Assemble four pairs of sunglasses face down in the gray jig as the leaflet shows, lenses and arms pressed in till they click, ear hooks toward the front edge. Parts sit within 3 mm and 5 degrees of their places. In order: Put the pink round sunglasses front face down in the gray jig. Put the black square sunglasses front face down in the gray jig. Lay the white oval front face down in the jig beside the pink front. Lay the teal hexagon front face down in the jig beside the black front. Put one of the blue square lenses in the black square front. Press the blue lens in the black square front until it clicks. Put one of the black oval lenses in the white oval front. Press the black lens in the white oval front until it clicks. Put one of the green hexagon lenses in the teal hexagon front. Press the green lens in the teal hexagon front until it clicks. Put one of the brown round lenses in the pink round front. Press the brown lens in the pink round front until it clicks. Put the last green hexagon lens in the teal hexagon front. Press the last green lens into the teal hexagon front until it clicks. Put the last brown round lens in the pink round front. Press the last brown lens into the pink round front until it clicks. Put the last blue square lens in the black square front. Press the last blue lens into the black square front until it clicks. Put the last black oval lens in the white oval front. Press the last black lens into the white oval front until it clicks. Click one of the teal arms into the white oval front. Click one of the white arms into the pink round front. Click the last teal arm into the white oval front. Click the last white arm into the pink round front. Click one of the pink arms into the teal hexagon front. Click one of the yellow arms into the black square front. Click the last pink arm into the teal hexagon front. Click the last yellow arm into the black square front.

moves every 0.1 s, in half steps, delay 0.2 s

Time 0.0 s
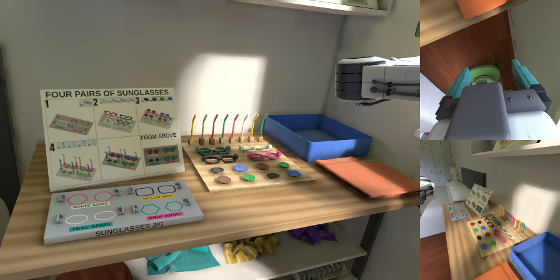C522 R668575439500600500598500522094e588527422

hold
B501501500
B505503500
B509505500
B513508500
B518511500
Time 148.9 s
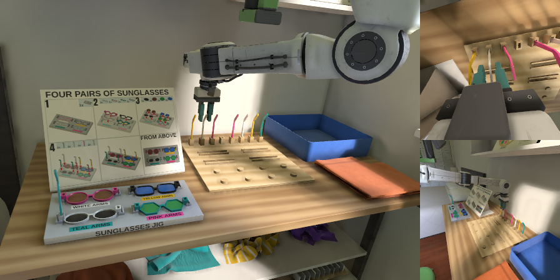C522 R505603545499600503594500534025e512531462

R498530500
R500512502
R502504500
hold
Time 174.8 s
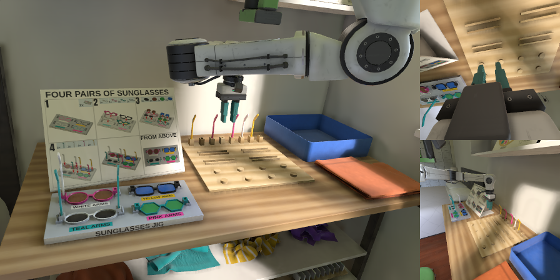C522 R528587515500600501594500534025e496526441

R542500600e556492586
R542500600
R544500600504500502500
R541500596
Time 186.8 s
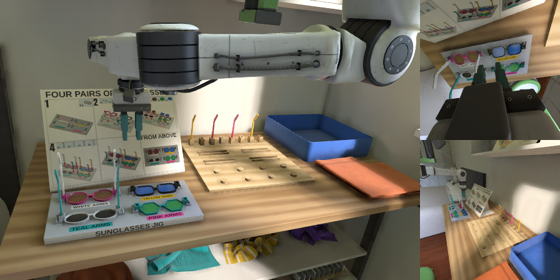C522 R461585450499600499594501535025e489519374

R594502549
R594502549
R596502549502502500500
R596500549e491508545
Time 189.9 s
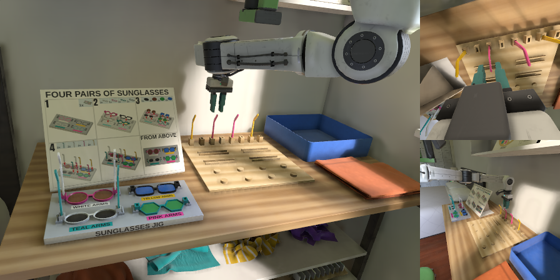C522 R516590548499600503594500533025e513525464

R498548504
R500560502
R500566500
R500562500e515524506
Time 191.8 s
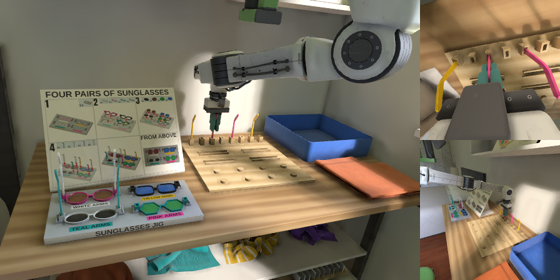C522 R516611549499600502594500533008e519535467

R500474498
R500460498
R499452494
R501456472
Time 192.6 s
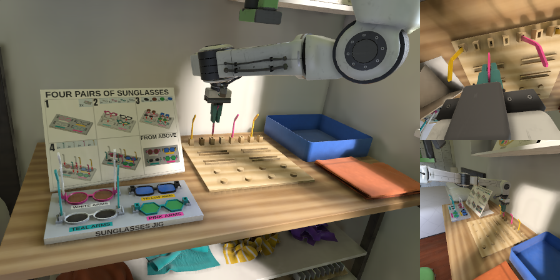C522 R515599539499600503594500533008e506531455

R501500389e450512403
R501502389e458512402
R501500389e464506401
R501500389498498498500e470502401
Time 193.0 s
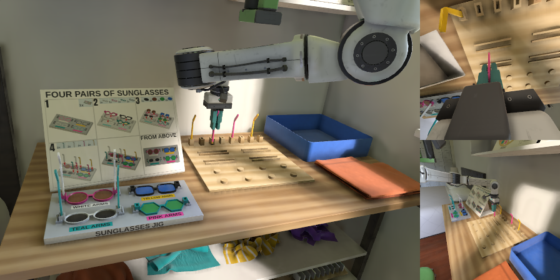C522 R515599515499600502594500533008e495532434

R499500389e476502400
R492500392e482502397
R482500393e488500395
R472500395e494494392
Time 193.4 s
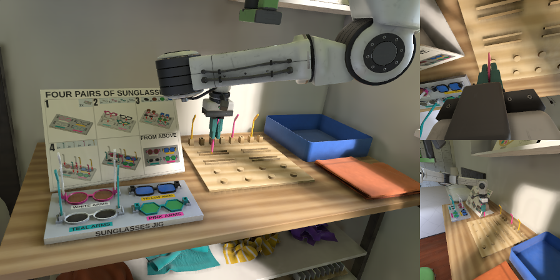C522 R514599492499600502594500534008e489533412

R462500398
R450500403
R441502408
R438500413498498500500
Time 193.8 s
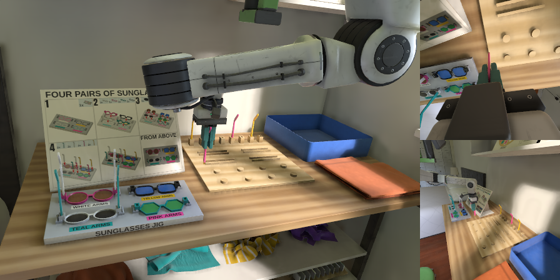C522 R505599470500600502594500534008e488532388

R436500415e519480417
R434500415498500500500
R434500413
R436498413
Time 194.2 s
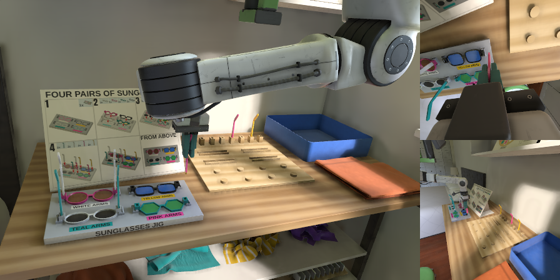C522 R491599451500600501594500535008e492528369

R434498413498498500500
R434500415
R436502417e526486451
R443504424
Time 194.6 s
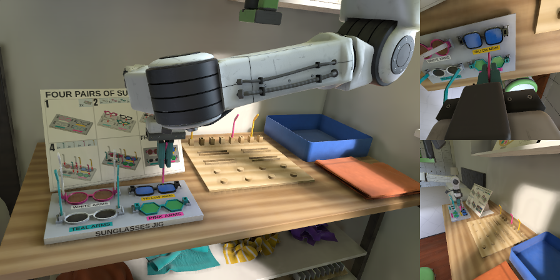C522 R476599433500600500594500535008e498527354

R455508439
R474516463
R490520485
R498514498
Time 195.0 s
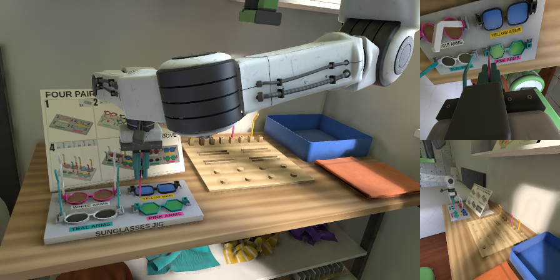C522 R466601420500600500593500536008e503526347

R500506500
R500502500
hold
hold
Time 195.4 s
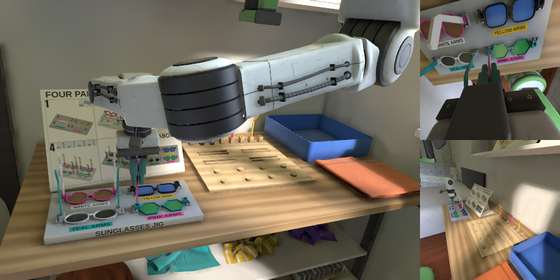C522 R466603420500600500593500535008e503527348

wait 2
R500504500
R500508498498500500500
R502510498
R502508500
R500510500
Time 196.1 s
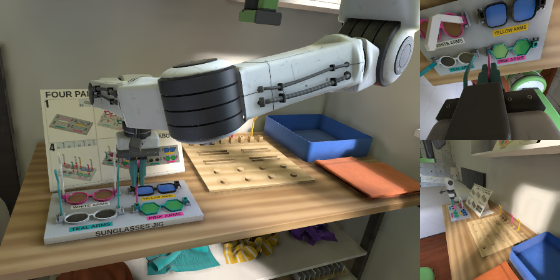C522 R466604419500600499593500535008e503528348

R500510500
R500510500
R500510500
R500516500
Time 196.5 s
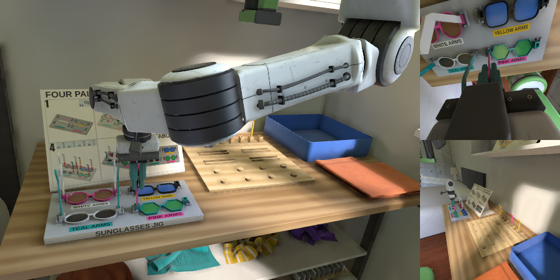C522 R466606419500600499593500536008e503529348

R502518500
R500518500
R500516500
R502512500
R502506500
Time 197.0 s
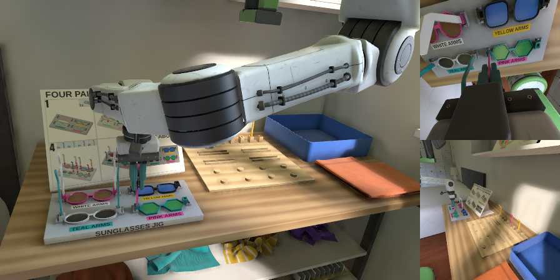C522 R466606419500600499594500535008e503529348

hold
hold
R500500500
hold
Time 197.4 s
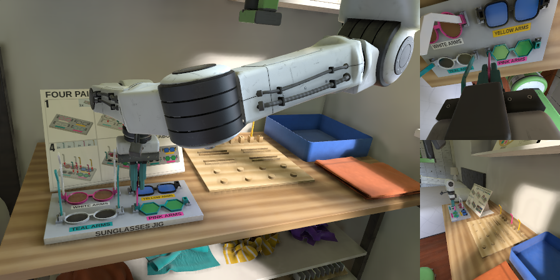C522 R466606419500600499593500535008e503529348

hold
hold
R500500500500500500517
hold
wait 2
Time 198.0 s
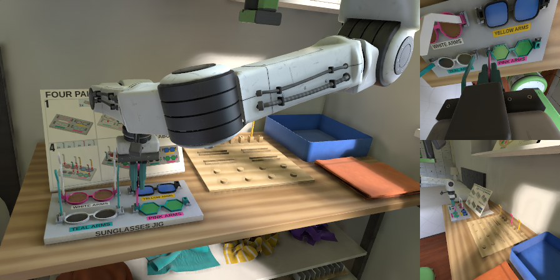C522 R466606420500600499594500535008e503529348

hold
hold
R500494502
R499478506
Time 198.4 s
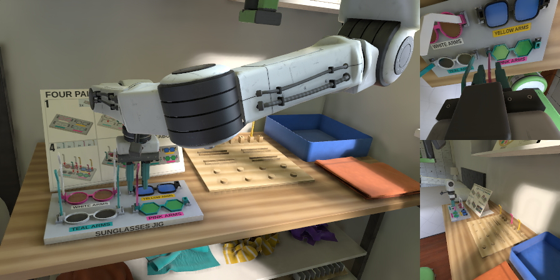C522 R466606419500600499593500535025e503529348

R495456513
R492428519
R497416530
R516424549e477454525
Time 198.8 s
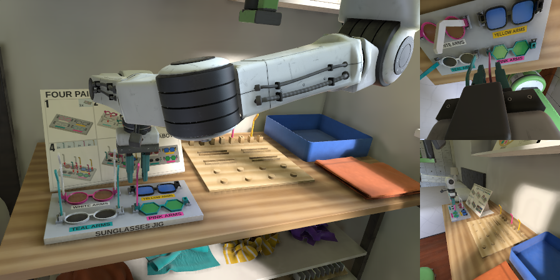C522 R465597422500600499593500536025e501525349

R538446564
R555472574
R568494579502500500500
R574502580
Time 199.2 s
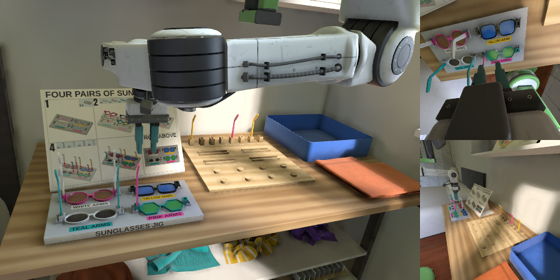C522 R472585435500600499593500536025e496518357

R574502580e473506562
R574502582502502500500e472502572
R574502582
R572502580
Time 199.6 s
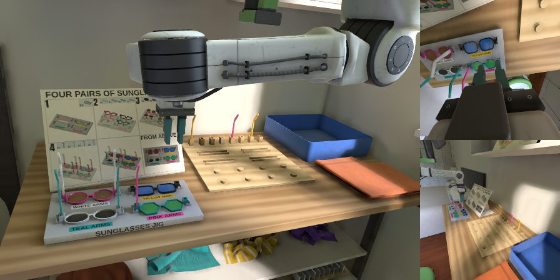C522 R489586452500600500594500535025e490520370

R570502582
R568502585502500500500
R563502589e487502598
R551502595e494504607
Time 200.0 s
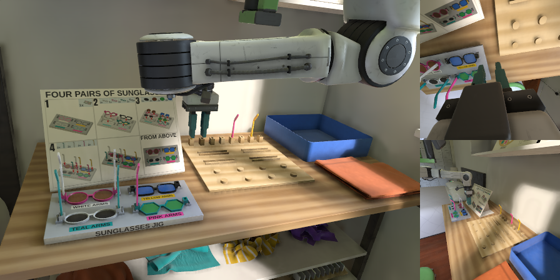C522 R504586470500600501594500535025e487523389

R536502601502502502500e500502607
R514502603
R492500606
R474502604
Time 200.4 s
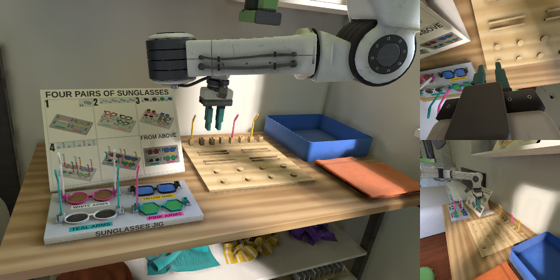C522 R512587491499600501594500534025e487523412

R461502601e520498584
R455502600e524492582
R453500602504502502500e530496585
R453500600e536498588
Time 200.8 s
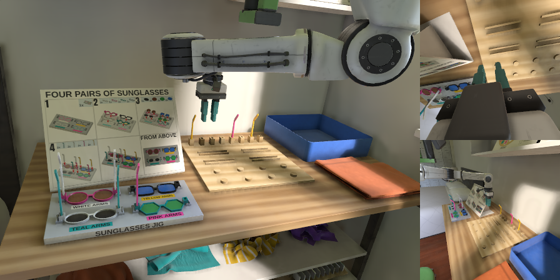C522 R506587514499600501594500534025e492523432

R457502594e542498586
R460502585e546496581
R468504568e542496570
R477506543
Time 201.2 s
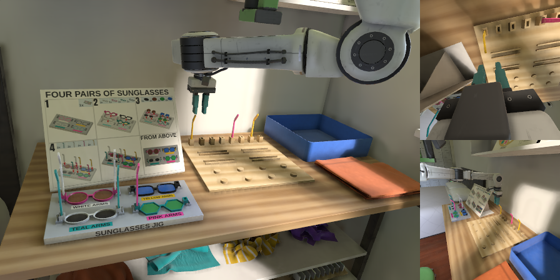C522 R498588534500600502594500533025e502523451

R486506522
R493506509
R496504502
hold
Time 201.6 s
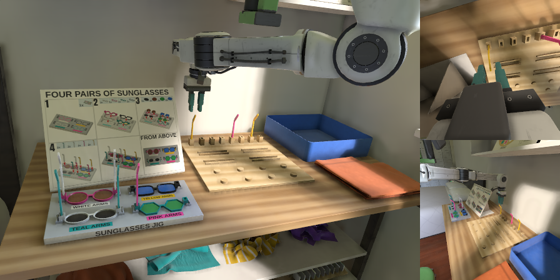C522 R495589541499600503594500533025e507523458

hold
hold
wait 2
R500514500
R498532502500498498500
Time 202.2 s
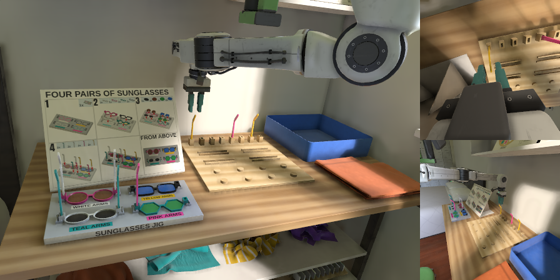C522 R494590541499600503594500533025e506523458

R500550502
R500560502
R500566500
R500562502
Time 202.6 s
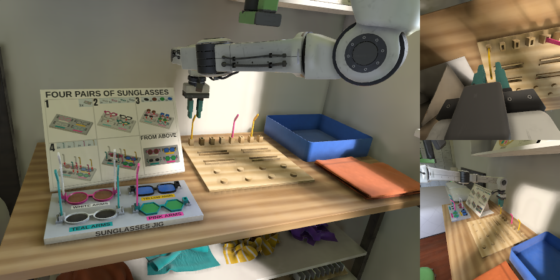C522 R494600541500600503594499534025e509529459

R500546502
R500530500
R500514498
R500504500
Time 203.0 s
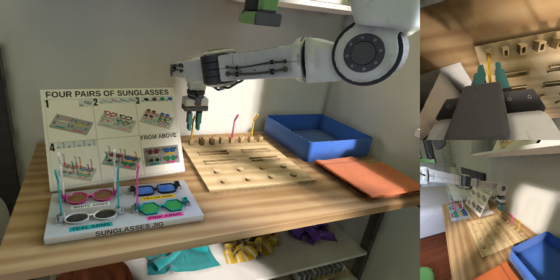C522 R494610542500600503594499534025e512534461

hold
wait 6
R502498500500500500475
hold
R500498500
